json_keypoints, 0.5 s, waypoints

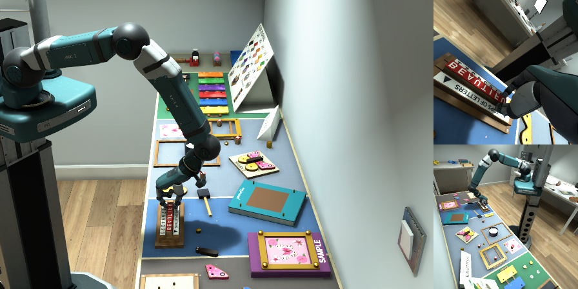R 459 137 49, -3 9 -100, -89 -46 -1, 5, tips 14 33 124, 15 61 125, 6 44 72. Base. Camera 1319 -933 1017, -48 73 -48, 83 55 1
{"arm": {"points": [462.9, 126.5, 168.8, 469.8, 142.9, 49.5, 447.6, 131.3, 49.2], "thumb": [14.5, 32.7, 124.3], "index": [15.4, 61.5, 125.2], "middle": [6.4, 44.0, 72.2]}, "base": [0.0, 0.0, 0.000]}

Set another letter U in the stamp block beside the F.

{"arm": {"points": [463.0, 126.5, 168.8, 477.3, 146.8, 49.5, 440.5, 127.6, 49.1], "thumb": [14.8, 21.1, 124.4], "index": [15.4, 72.8, 125.3], "middle": [6.4, 43.9, 73.2]}, "base": [-0.2, 0.0, 0.000]}
